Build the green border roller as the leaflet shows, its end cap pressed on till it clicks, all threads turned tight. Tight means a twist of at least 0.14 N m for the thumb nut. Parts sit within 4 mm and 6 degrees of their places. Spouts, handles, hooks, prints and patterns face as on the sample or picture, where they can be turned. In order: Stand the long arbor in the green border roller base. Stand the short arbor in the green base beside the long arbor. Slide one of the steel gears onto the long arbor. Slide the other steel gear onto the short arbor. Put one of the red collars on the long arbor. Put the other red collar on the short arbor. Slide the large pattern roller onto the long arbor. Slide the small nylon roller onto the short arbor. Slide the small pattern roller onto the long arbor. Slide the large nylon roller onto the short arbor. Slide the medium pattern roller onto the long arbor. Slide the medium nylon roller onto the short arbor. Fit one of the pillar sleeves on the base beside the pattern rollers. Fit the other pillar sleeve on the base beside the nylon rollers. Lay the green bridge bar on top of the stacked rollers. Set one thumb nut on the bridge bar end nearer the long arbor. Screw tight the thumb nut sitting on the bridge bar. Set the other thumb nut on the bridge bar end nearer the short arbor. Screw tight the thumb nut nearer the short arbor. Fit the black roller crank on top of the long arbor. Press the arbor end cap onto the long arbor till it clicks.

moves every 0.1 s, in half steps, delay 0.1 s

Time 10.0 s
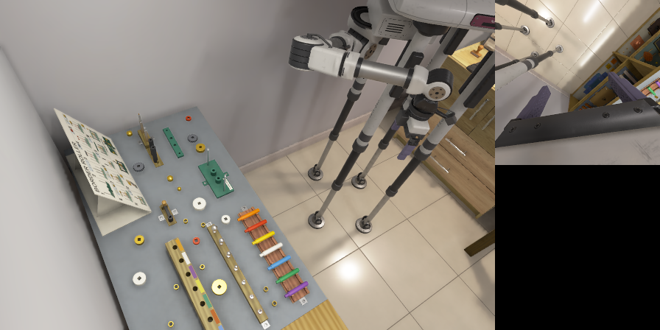C554 R637699419500600500491500400110e558655461

hold
E490504
E464512
E432523
E408532
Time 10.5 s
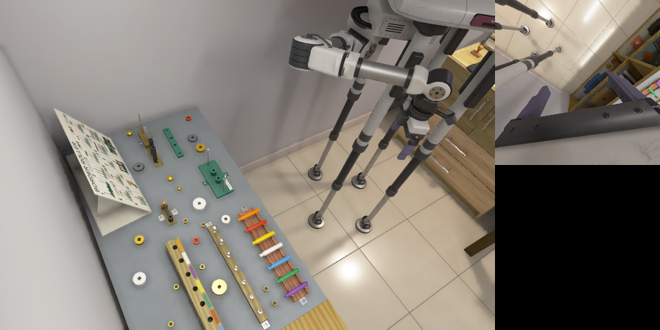C554 R637699419500600500491500400110e558655461

E401534
E416529
E447518
hold
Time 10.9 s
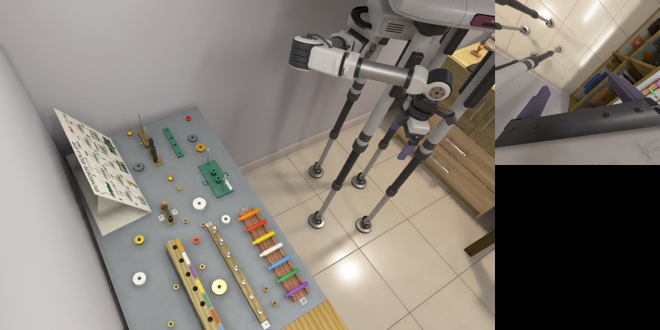C554 R637699419500600500491500400110e558655461

hold
hold
hold
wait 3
B504504504
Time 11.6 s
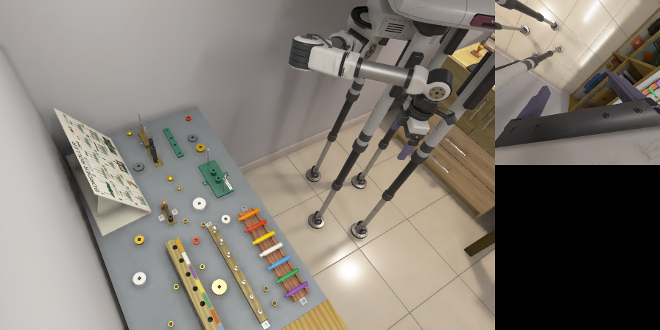C554 R637699419500600500491500400110e558655461

B510510511
B516517518
B521524525
B526529531
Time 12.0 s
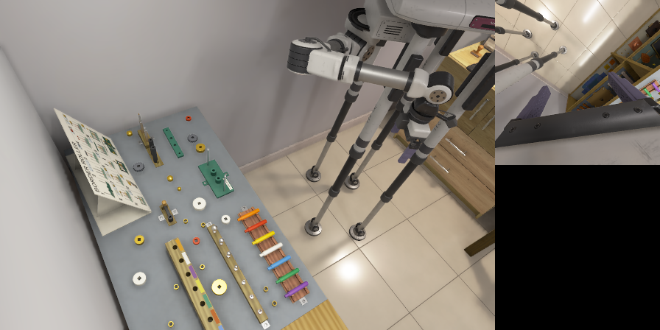C554 R635699414500600500494500400110e555655454

B530534535
B533537539
B536540542
B537541544
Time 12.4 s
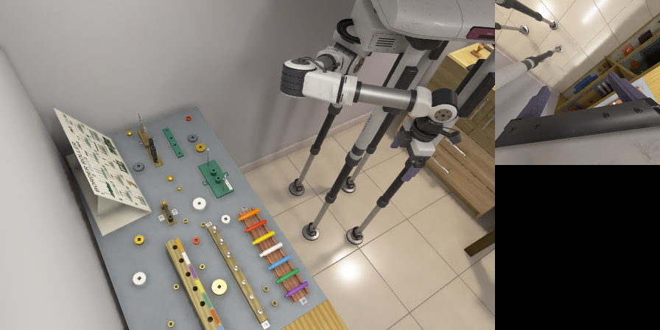C554 R633699397500600500504500400110e549655428

B537542543
B536541542
B534539541
B531535538
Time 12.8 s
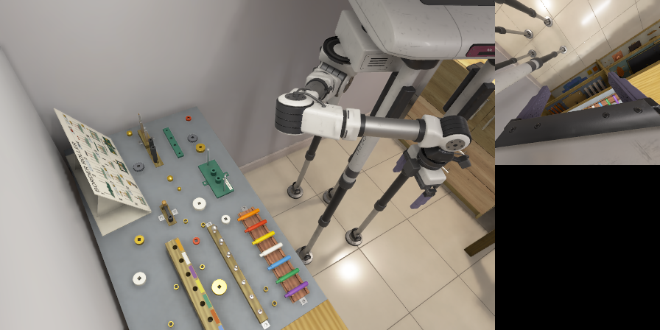C554 R631699375500600500517500401110e544655395

B527531533
B523526527
B518520521
B513513514
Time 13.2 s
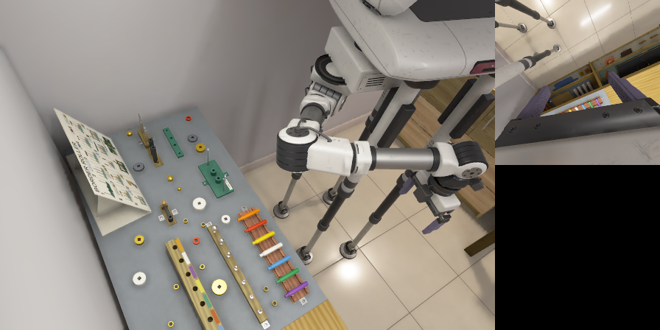C554 R633699358500600501527501404110e544655369

B507506507
hold
hold
hold
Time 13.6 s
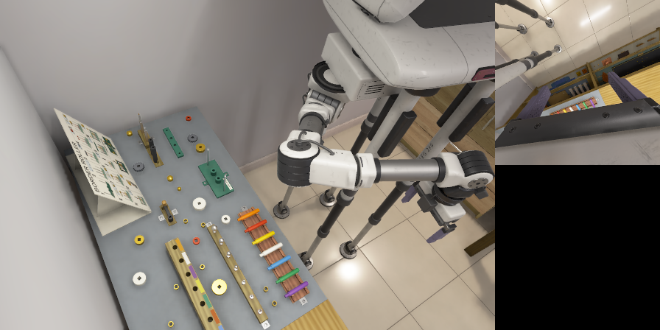C554 R633699353500600501530501405110e544655362

hold
R496500500
R478502505500504500500
R454506510500508500460
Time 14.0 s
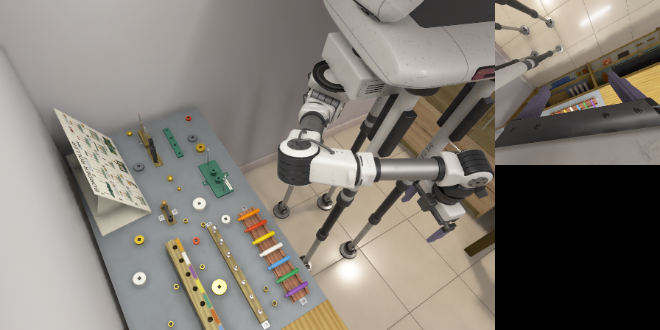C554 R633699353500600500530500405110e544655362

R425510515500512500460
R403514521500516500460
R392514524500516500460
R392514524500516500460
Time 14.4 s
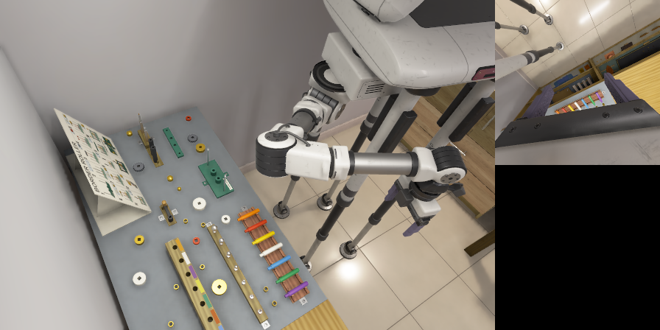C554 R618701357500600500521500402089e529657369

R392514524502518501460
R394514525502518501460e413500597
R393514526502516501474e420494608
R394514529501518503500e426510610
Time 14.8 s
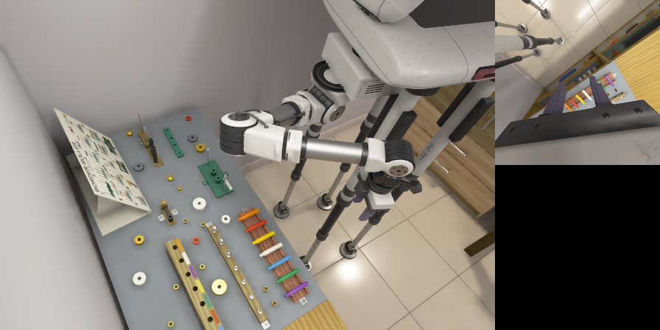C554 R594704362501600500509500400037e508660388

R394514529499518502500e434526612
R394514529500518500500e445506630
R394514532502518501500e457502633
R395514535501518503500e469518624
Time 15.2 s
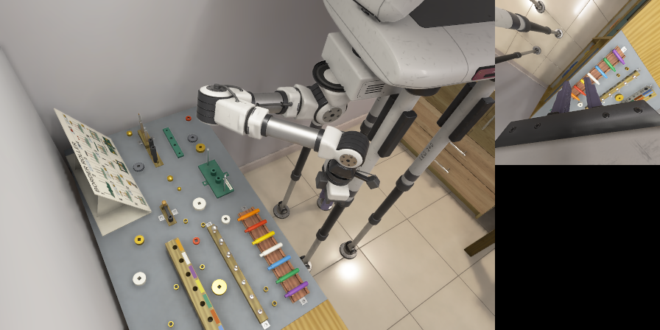C554 R568707369501600500493500400026e492663421

R395514535502516501500e478516629
R396514537502516501500e492500633
R396514540499518502500e502510628
R398514541499518502500e508522617
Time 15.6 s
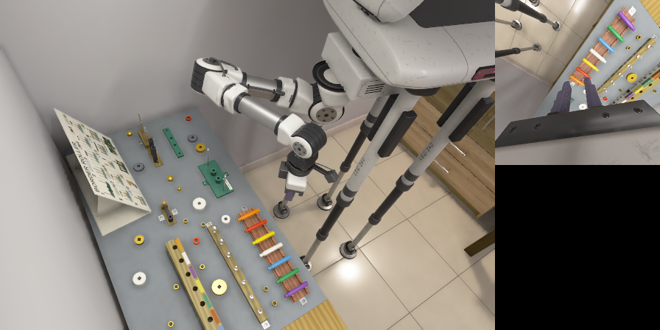C554 R548710376501600501482501402026e489665443

R399516544502518501500e521498616
R399514544502518501500e528490608
R401512548499518502500
R403514549499518502500
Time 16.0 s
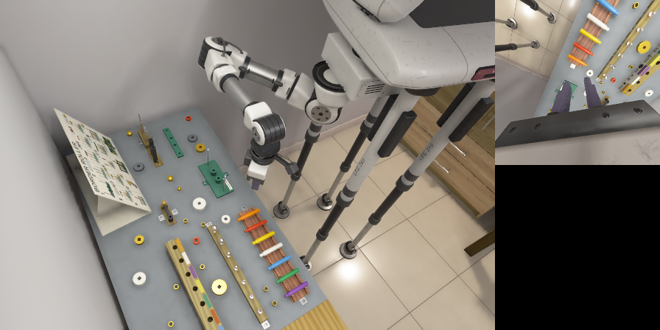C554 R526713385500600501469501405026e493667468

R402516550502518501500
R404514554502518501500
R406514558500518500500e537498562
R408514559500518500500e539482559
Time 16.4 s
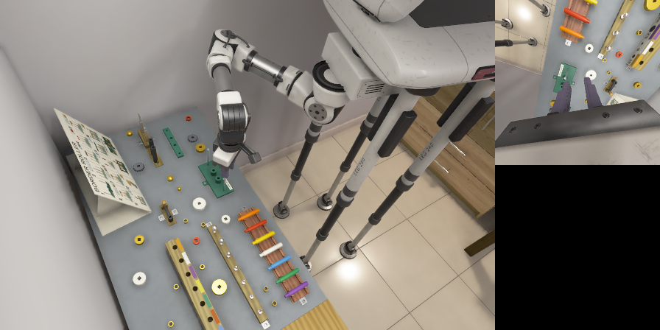C554 R504716396500600500456500410026e499672485

R409514562501518503500e535490550
R412514564501518503500
R415514568500518500500
R417514571500518500500
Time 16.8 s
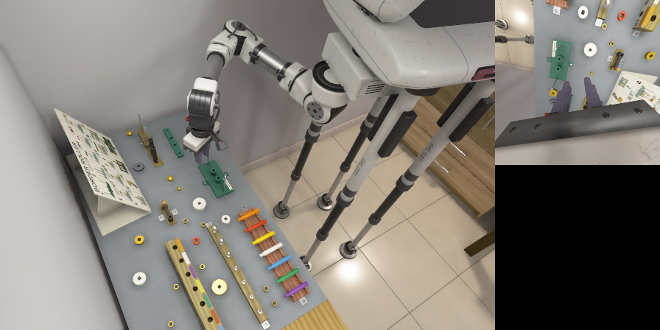C554 R482720411500600500443500418026e509672498

R419514575502516501500
R421514576501516503500
R423514577499518502500
R423514577500518500500
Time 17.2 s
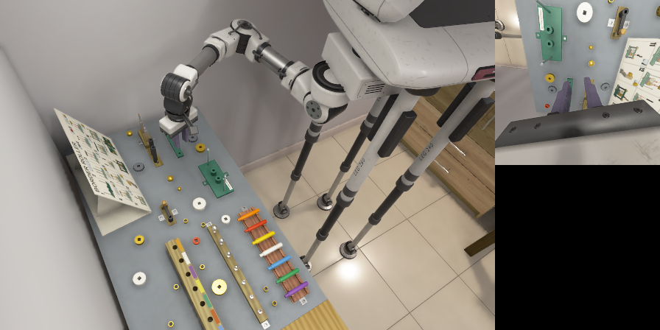C554 R467723426500600500434500425026e512674503

R423514577502516501500
R422514579502516501500
R424514580500518500500
R423514577500518500500
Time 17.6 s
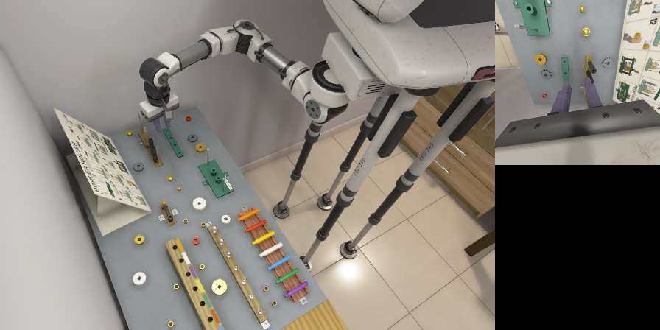C554 R449726443501600500425500434026e514675505

R424514575501518503500
R428514573501516503500
R438512560500514500500
R452510544500510500500
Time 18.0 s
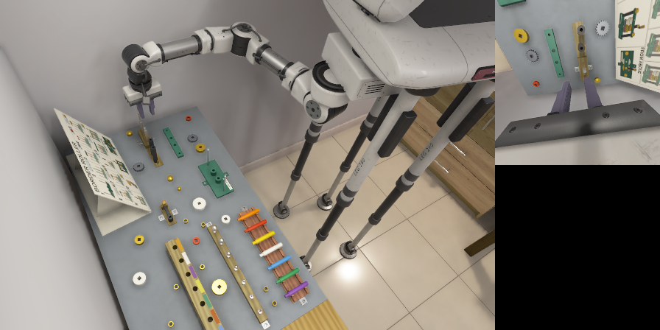C554 R433729460500600500417500444026e512677503

R475512522
R490514508501502503500
R497510501
R498506499
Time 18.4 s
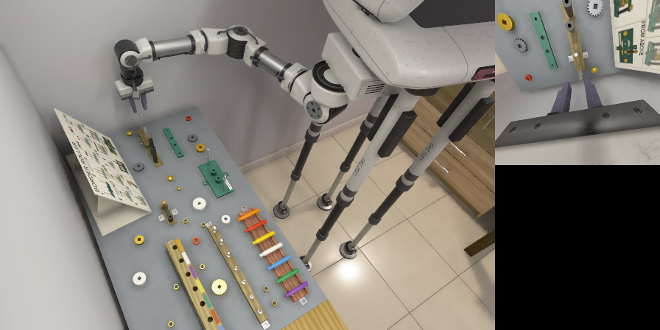C554 R426732466500600500414500449026e510678501

hold
hold
hold
R495514497500502500500
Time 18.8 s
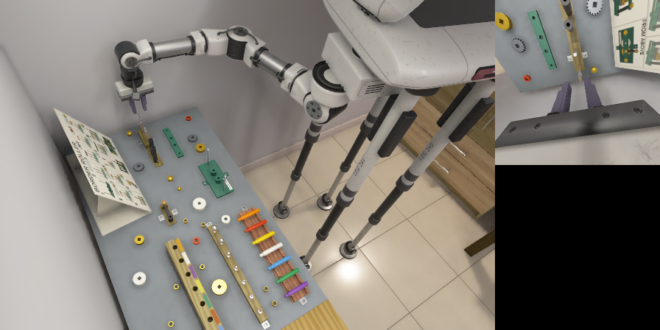C554 R426733466500600500414500449026e510678501

R491530495
R493542496
R497548498
R498550499
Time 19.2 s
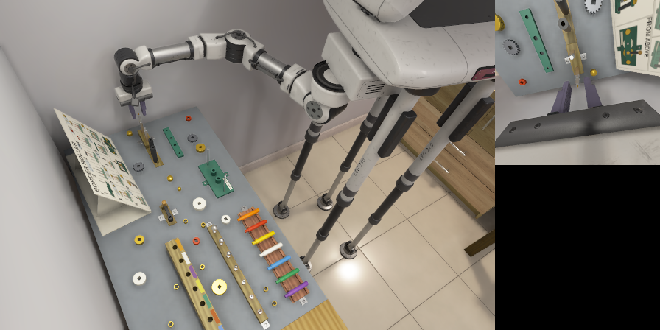C554 R425741465500600500414500450026e509682500

R500550500
R500544500
R500536500
R500524500
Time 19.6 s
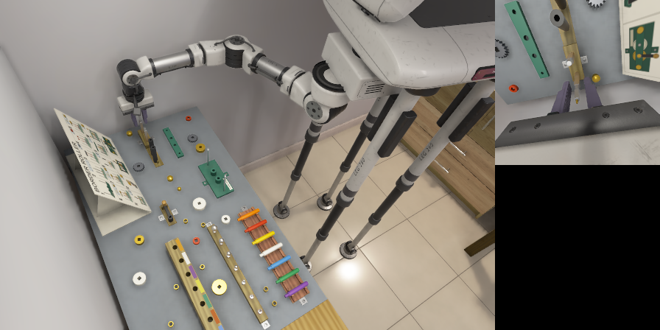C554 R425750465500600500414500449026e509686500

R500514500500502500474
R500508500
R500506500
hold
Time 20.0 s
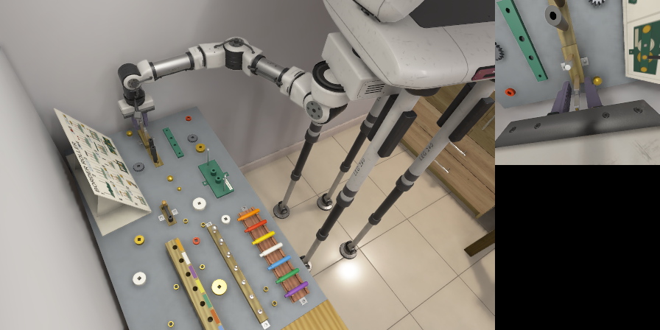C554 R425753465500600500413500450026e509688499

hold
hold
hold
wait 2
R500476500
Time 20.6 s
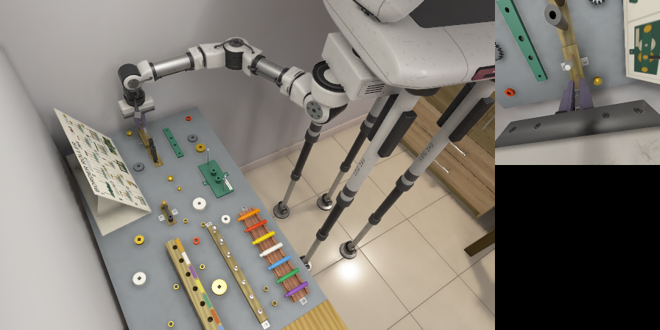C554 R425753465500600500413500450009e509688499

R503452499e504484505
R517428491
R536420480
R562440463500498500500
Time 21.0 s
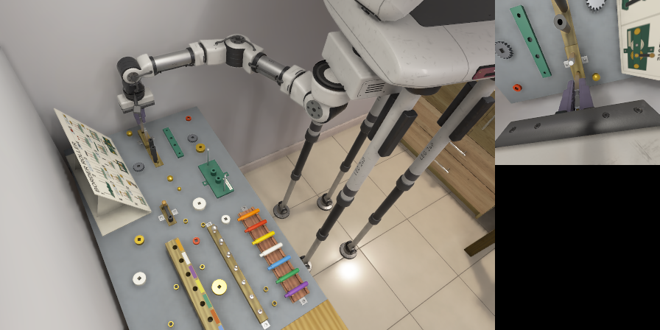C554 R427741464500600500413500450009e511682502

R584472450
R593494447
R595498443
R595500443
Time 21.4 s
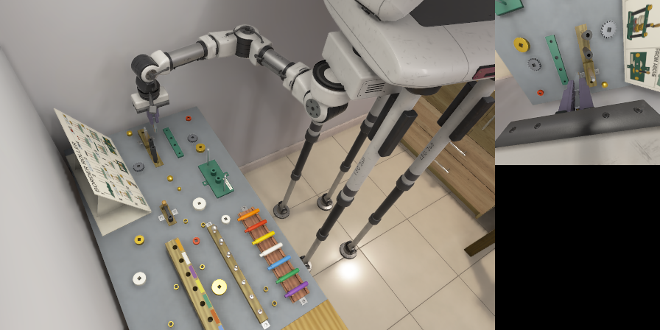C554 R443736455499600500414499449009e517681508

R597500444
R597502444
R595502443
R596500441
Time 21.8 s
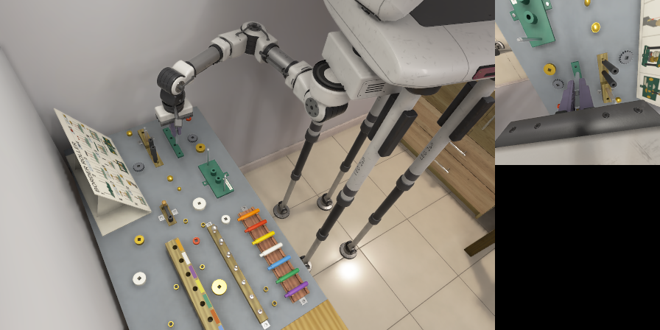C554 R464736443499600500414499449009e522680513

R596500441501498498500
R595502443e493508496
R590506447e490512494
R567520459498500499500e490512494
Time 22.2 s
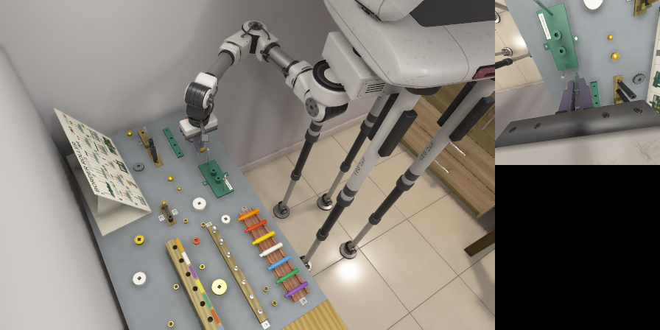C554 R485736431500600501414500449009e522681513

R541534475
R519532488
R505520496
R500512500
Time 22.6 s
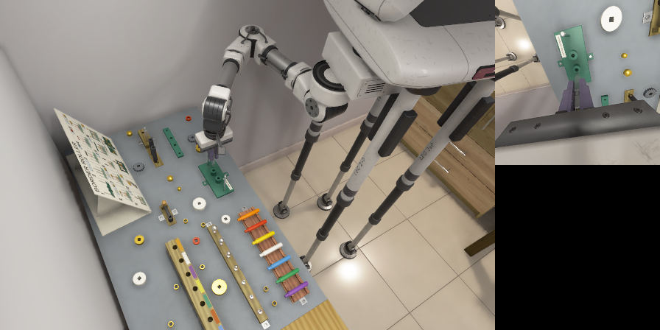C554 R495742425500600500414500449009e521684511

R500506500
R500502500
hold
hold
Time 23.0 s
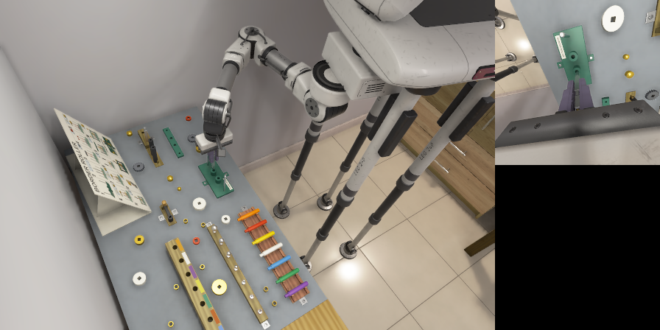C554 R495743425500600500414500449009e521684512

R503506499
R503512499
R503512499
R500512500
R500512500
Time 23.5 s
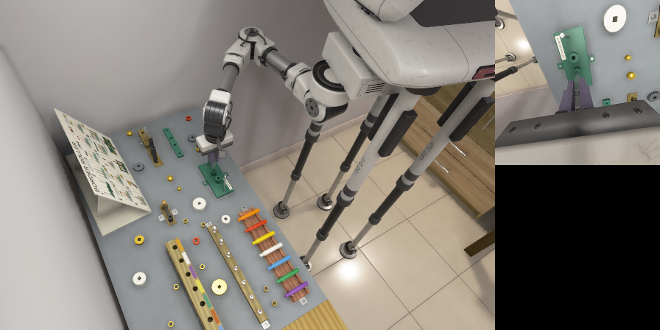C554 R495745425500600500414500449009e521685512

R500510500
hold
hold
hold
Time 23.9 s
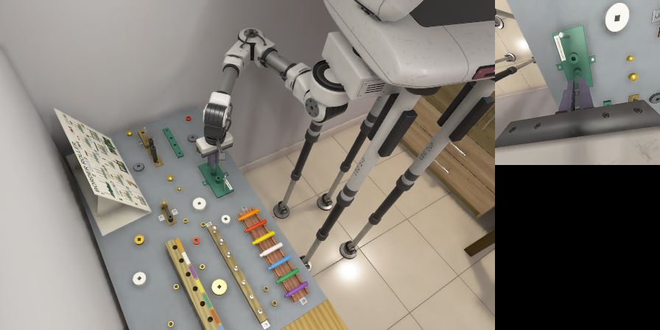C554 R495747425500600500414500449009e521686511

R500510500
R500522500
R500522500
R500514500
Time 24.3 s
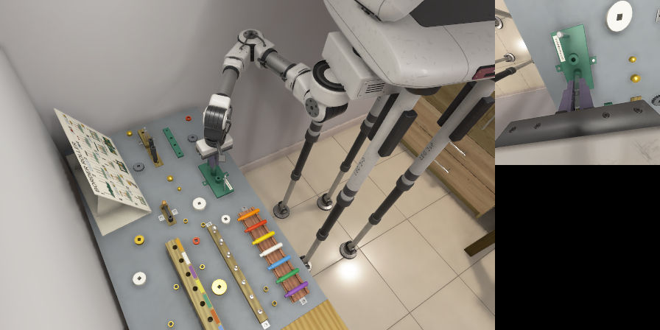C554 R495750425500600500414500449009e521687511

hold
hold
R500500500500500500510
R500498500500500500509
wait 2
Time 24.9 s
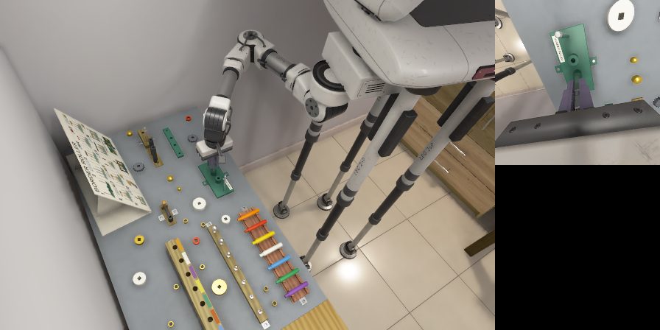C554 R495751425500600500414500449009e521688511

hold
hold
hold
hold
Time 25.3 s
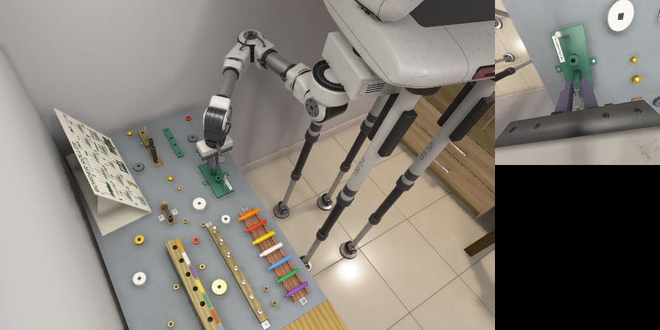C554 R495751425500600500414500449018e521688511

hold
R500480500
R500454500
R500426500
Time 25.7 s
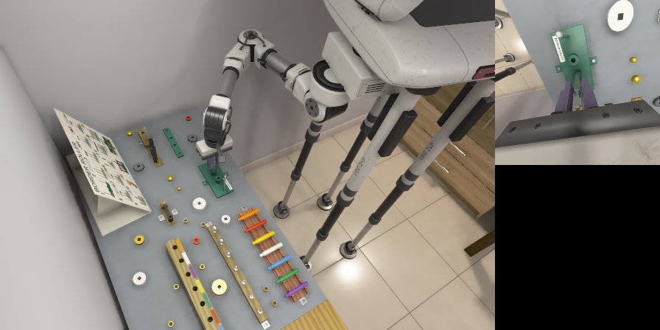C554 R495749425500600500414500449018e521687511

R493410503500500500508
R469418516e503466499
R440440529
R419472537
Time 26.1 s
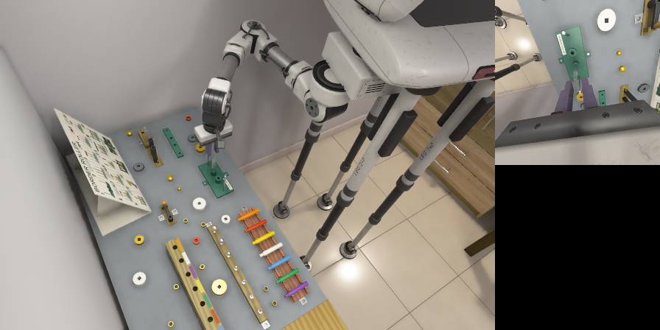C554 R491731427500600500414500449018e522678512

R409500543
R407516546
R404518547500500500500
R404516547
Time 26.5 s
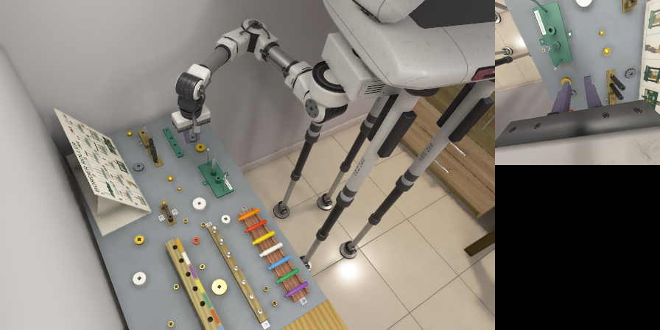C554 R474730435500600500414500449026e521678512

R404516547
R404518547
R405518545
R407518546
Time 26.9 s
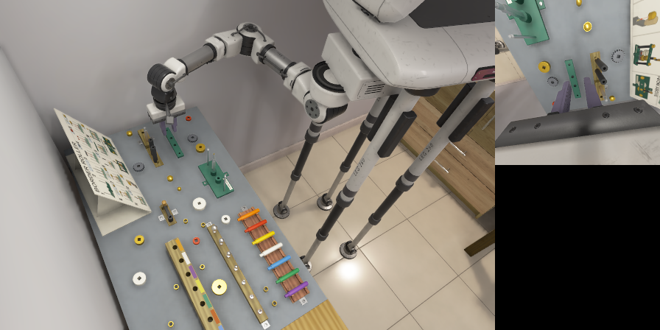C554 R450734446501600500414500449026e516680507

R411518542
R428516534
R449514526
R473514514
